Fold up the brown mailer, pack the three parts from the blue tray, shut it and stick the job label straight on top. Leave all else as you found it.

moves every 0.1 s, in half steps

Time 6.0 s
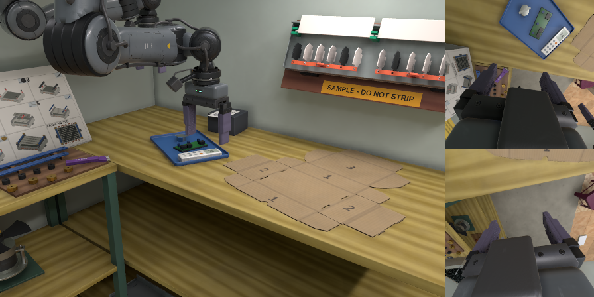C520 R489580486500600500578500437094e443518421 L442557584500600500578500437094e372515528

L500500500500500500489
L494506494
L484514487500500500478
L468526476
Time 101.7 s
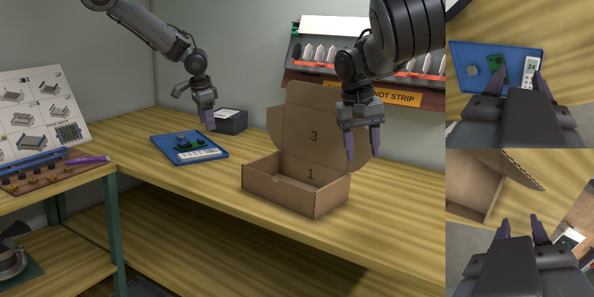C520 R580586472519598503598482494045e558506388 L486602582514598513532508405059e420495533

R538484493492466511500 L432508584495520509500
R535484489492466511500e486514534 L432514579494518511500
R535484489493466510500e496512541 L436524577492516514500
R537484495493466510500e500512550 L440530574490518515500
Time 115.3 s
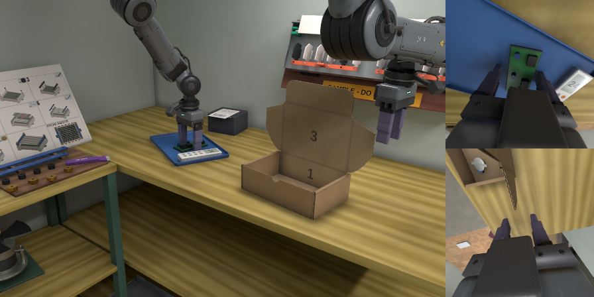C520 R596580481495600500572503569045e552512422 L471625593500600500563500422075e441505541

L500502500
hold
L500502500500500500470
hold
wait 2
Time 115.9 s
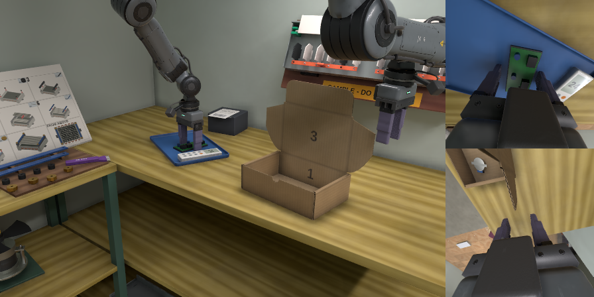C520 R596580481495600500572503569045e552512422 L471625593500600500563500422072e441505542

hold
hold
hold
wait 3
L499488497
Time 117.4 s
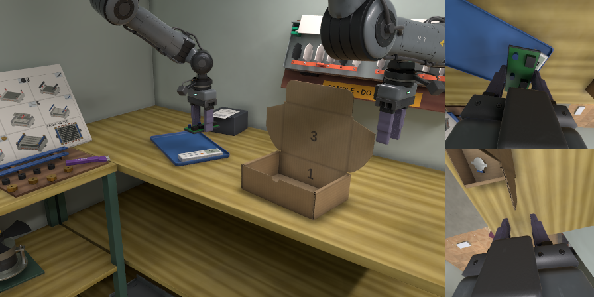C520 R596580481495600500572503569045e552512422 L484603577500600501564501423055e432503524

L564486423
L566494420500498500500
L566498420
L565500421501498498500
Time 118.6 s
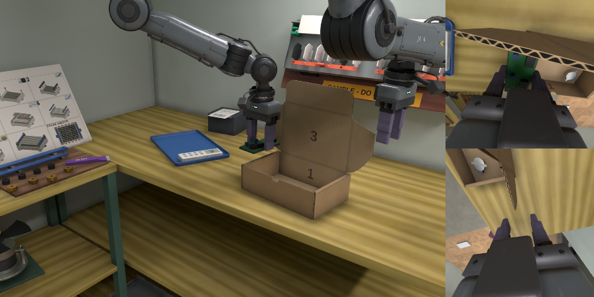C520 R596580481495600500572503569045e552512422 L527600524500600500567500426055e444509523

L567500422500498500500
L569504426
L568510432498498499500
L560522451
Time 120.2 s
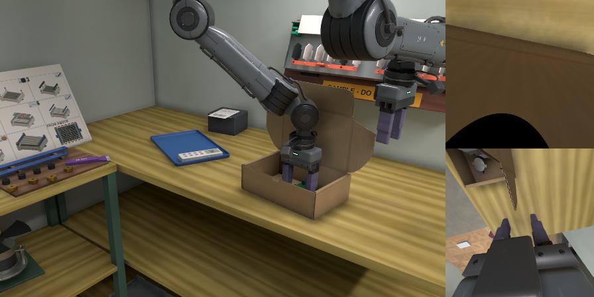C520 R596580481495600500572503569045e552512422 L550625504500600501568500427065e481513517

hold
hold
L500486500
L500468500
L498446499
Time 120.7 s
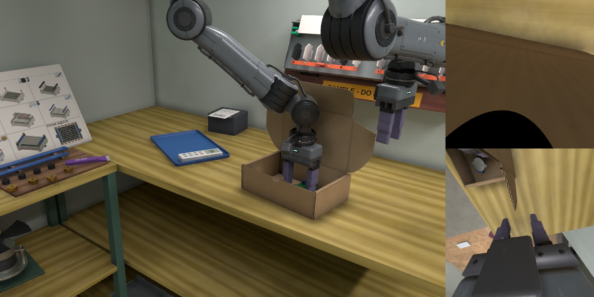C520 R596580481495600500573503569045e552512422 L550622504500600501569501427065e478514518

L497428501
L491424509
L479428518500502500500
L460444536500506500500
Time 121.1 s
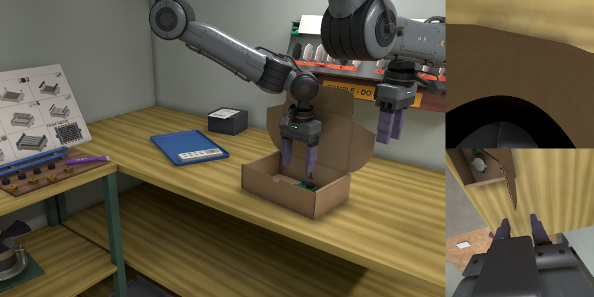C520 R596580481495600500572503569045e552512422 L548605506500600501568500427065e466514521

L443464551500510500500
L430482562500510500500
L426496567500510500500
L425504568500512500500
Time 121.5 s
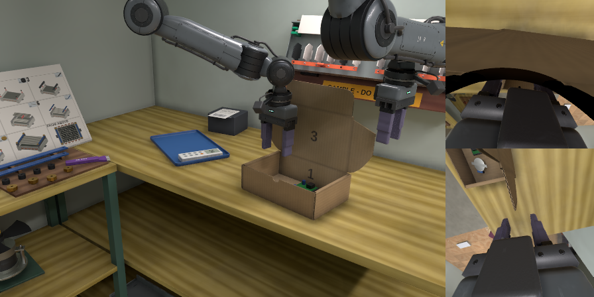C520 R596580481495600500572503569045e552512422 L534600519500600500562500422065e450511525

L425504568500512500500
L425504568502510501500e443478505
L425504568502510501500e447478506
L424504570500512500500e453478500
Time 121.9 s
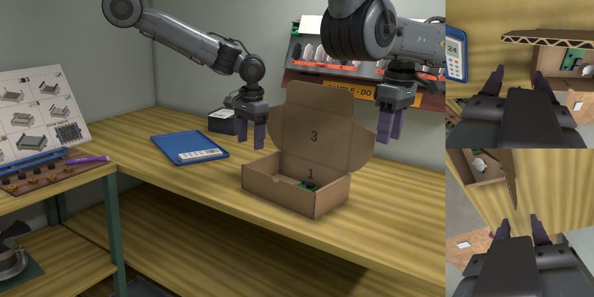C520 R596580481495600500573503569045e552512422 L517601534500600501555501417065e436506525

L423504568499512502500
L426504567500512500500
L427506568500510500500
L425512568500510500500
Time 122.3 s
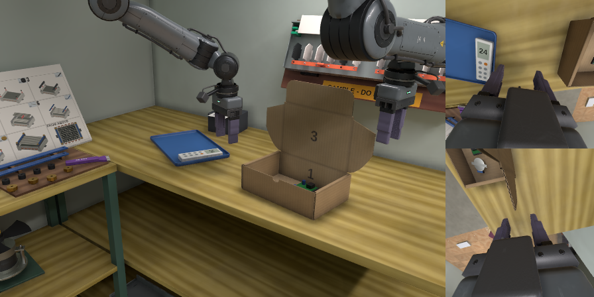C520 R596580481495600500573503569045e552512422 L500602549500600500548500412065e428501525

L427520565500510500500
L429526564500510500500
L437528559500510500500
L450524546502508501500
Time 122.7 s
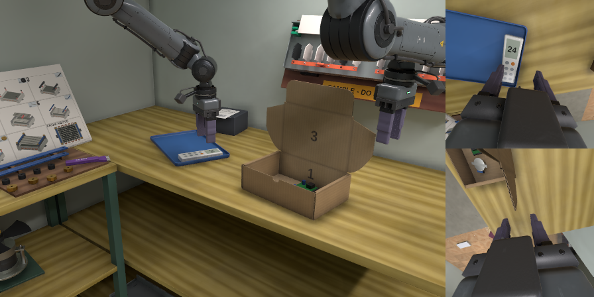C520 R596580481495600500572503569045e552512422 L485608563501600500540500409065e424498531

L466516529502504501500
L483508514500502500500
hold
hold
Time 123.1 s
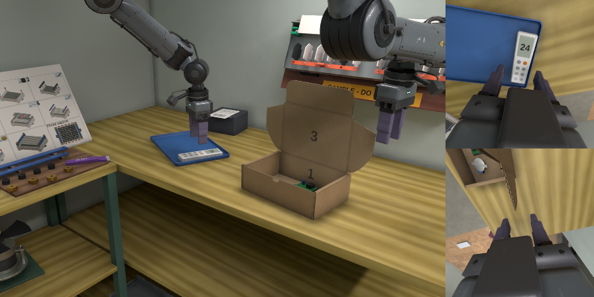C520 R596580481495600500572503569045e552512422 L480610568501600501538500408065e423497533

hold
L501512498499500502491
L500526500
L503536499
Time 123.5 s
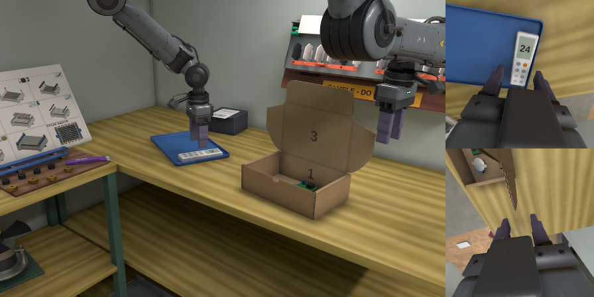C520 R596580481495600500572503569045e552512422 L480614567500600500538500408061e425498534

L502542501
L500538500
L500530500
L499520502
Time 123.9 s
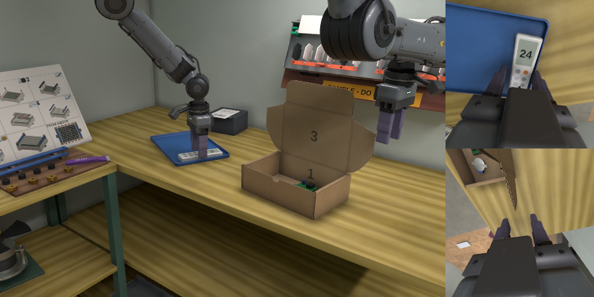C520 R596580481495600500572503569045e552512422 L480621567500600500538500408056e429501535

L497510505
L495502513
L492500519
L492500519
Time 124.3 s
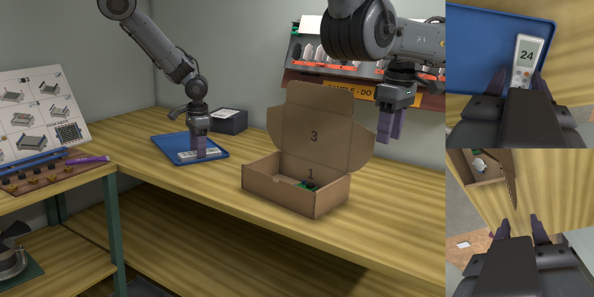C520 R596580481495600500572503569045e552512422 L479622570500600500538500408056e430501537

L495500513
hold
L499500502
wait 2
L502506496
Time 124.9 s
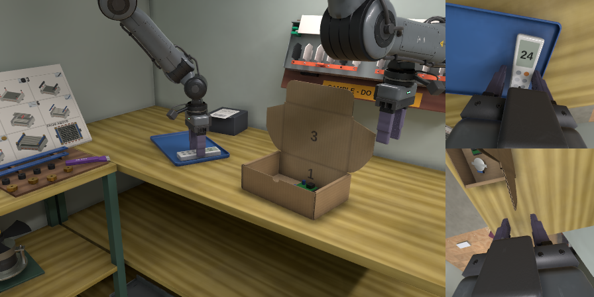C520 R596580481495600500572503569045e552512422 L479622572500600500538500408056e430501538

L503510495
L502510496
L500506500
hold
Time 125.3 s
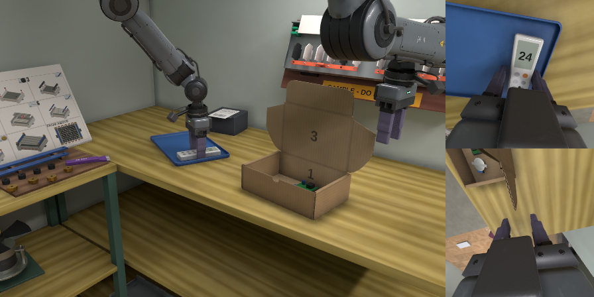C520 R596580481495600500572503569045e552512422 L479624571500600500538500408056e432502538

hold
L500500500500500500478
hold
hold
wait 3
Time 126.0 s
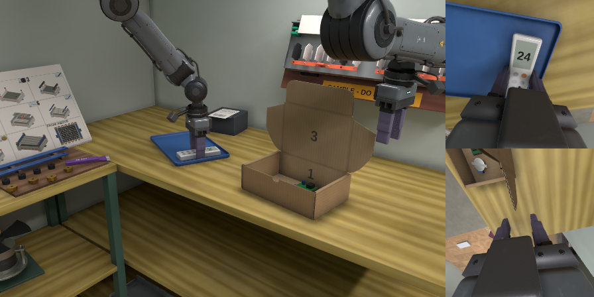C520 R596580481495600500572503569045e552512422 L479624571500600500538500408044e432502538

hold
hold
L500486500
L502470496
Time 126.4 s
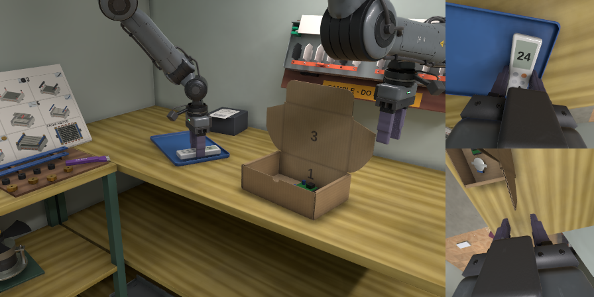C520 R596580481495600500573503569045e552512422 L479622571500600500538500408044e431501537

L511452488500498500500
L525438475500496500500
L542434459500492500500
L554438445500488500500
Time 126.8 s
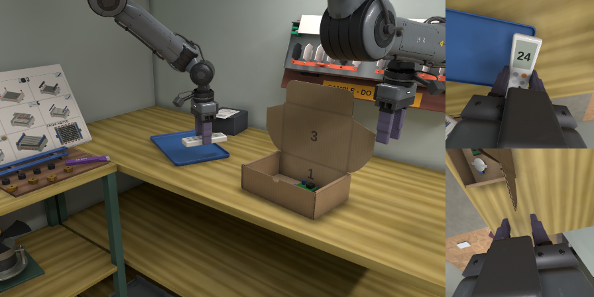C520 R596580481495600500572503569045e552512422 L486609564500600500543501409044e425499532

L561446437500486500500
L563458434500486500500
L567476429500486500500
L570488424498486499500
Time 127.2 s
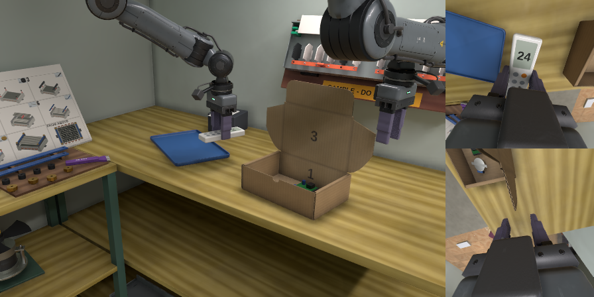C520 R596580481495600500572503569045e552512422 L500601549500600500552500415044e427500524

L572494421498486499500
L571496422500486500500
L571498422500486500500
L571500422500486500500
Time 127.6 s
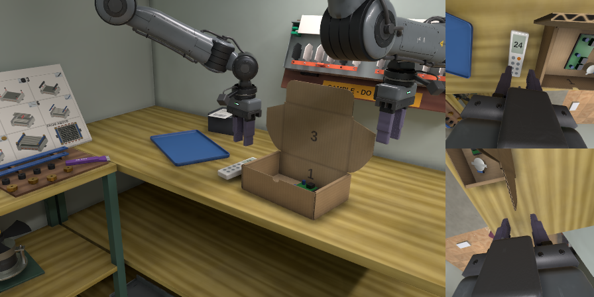C520 R596580481495600500572503569045e552512422 L516600531499600500561500421034e434505523

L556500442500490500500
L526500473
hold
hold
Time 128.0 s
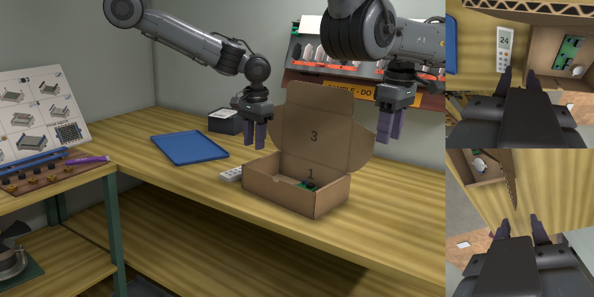C520 R596580481495600500572503569045e552512422 L521600526499600500564500423034e439507524

hold
L494502508500500500530
L486504517
L474510531
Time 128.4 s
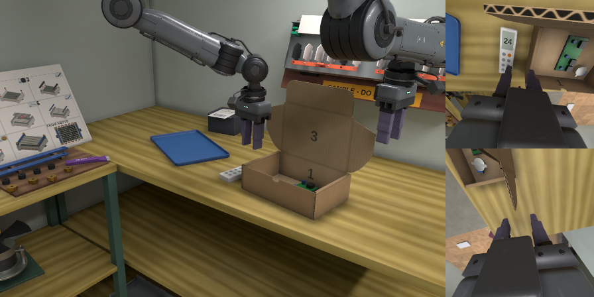C520 R596580481495600500572503569045e552512422 L519601528499600500564500423034e438507523

L468516539500498500500
L469530536
L480542525
L490540515501500498500
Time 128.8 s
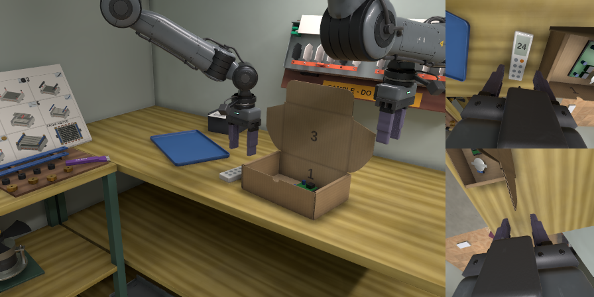C520 R596580481495600500572503569045e552512422 L513608535499600500564500424064e437506522

L496530507
L499516502
L500504500
hold
hold
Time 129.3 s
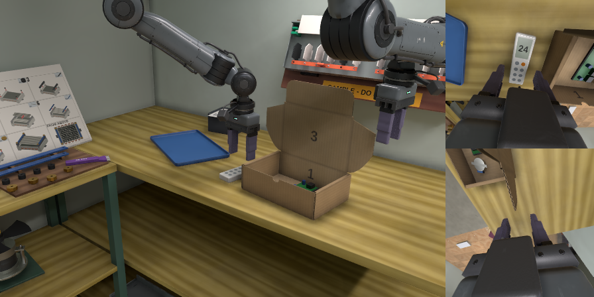C520 R596580481495600500572503569045e552512422 L513611536500600500564500424064e438507523

L498512499
L499526497
L501540498498500499500
L501550498
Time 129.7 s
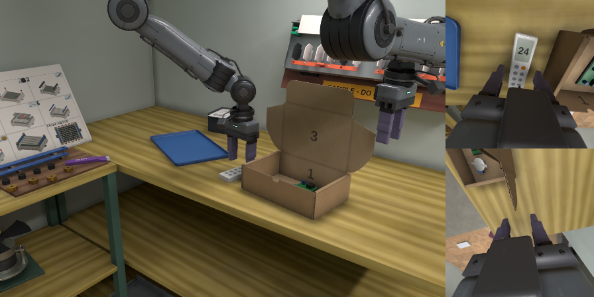C520 R596580481495600500572503569045e552512422 L513616535500600500564500424064e441508524

L501546498
L501534498500502500500
L500522500
L499510502
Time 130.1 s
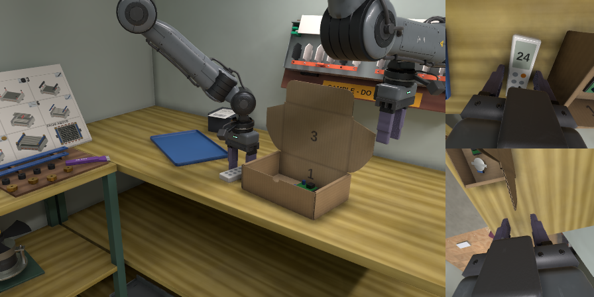C520 R596580481495600500572503569045e552512422 L513625535500600500564500423064e446510525

hold
hold
L500500500500500500468
hold
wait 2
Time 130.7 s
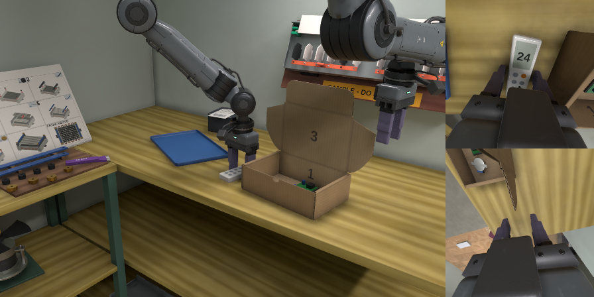C520 R596580481495600500572503569045e552512422 L513625535500600500564500423053e446510525

hold
hold
hold
hold
L500488500
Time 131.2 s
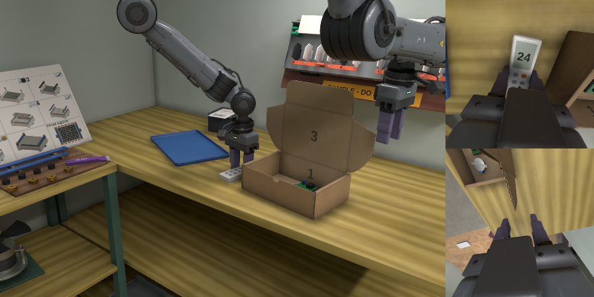C520 R596580481495600500572503569045e552512422 L513625535500600500564500423044e446510525

L500472500
L500452500
L501434498500498500500
L506426492500496500500
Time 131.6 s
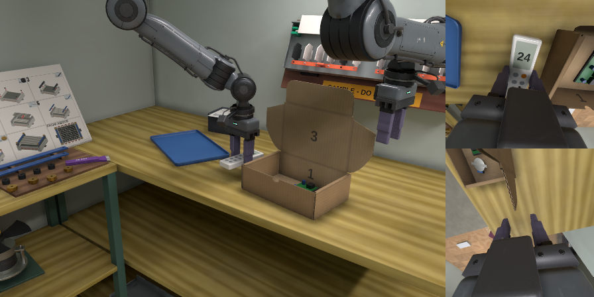C520 R596580481495600500572503569045e552512422 L513613535500600500565500424044e440507523

L516426483500496500500
L531438467500494500500
L547456450500492500500
L559478441
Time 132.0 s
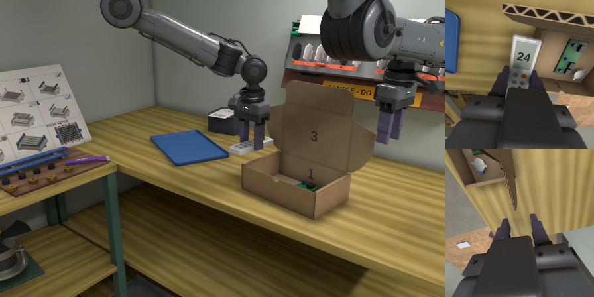C520 R596580481495600500572503569045e552512422 L521601526500600500568499427044e438507521

L563494441500498500500
L560504448
L555512457
L539522473
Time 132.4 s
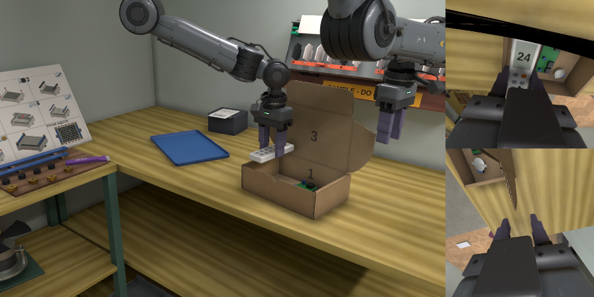C520 R596580481495600500572503569045e552512422 L534602516500600500569500427044e450511523

L523532487
L508548498
L504560500e534508500
L504564502500498500500
